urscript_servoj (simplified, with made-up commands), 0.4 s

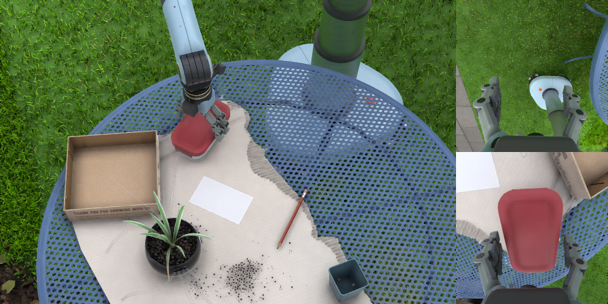R joints -15 53 84 56 -71 47, 290 -565 794, 0 1 -100, -79 -61 -1, 104. L joints 24 0 82 0 -106 0, 501 241 873, 0 0 -100, 0 -100 0, 104. Torso joints 546. Camera 1200 -826 2207, -49 18 -85, 36 93 -1
right: servoj([-0.2572, 0.9306, 1.4669, 0.9691, -1.2385, 0.8175])
right: rq_move(0)
left: servoj([0.4193, 0.0002, 1.4358, 0.0002, -1.8438, -0.0001])
left: rq_move(0)
set_torso([0.546])

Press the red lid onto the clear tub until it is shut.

right: servoj([-0.3048, 1.0102, 1.5431, 1.0188, -1.2320, 0.8845])
left: servoj([0.4192, 0.0003, 1.4347, 0.0002, -1.8430, 0.0000])
